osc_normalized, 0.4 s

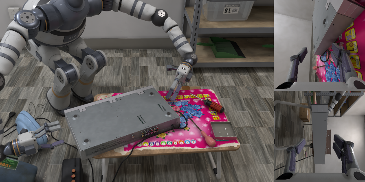R 457 -344 305, 35 94 -1, 1 0 100, 85. L 642 150 347, 25 -93 -26, -24 19 -95, 75. Camera 1240 -698 1133, -55 57 -61, 72 70 0

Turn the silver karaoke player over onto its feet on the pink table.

[0.023, 0.049, 0.001, 0.001, -0.006, 0.000, -0.42, -0.001, -0.001, -0.008, 0.000, 0.000, 0.000, -0.24]
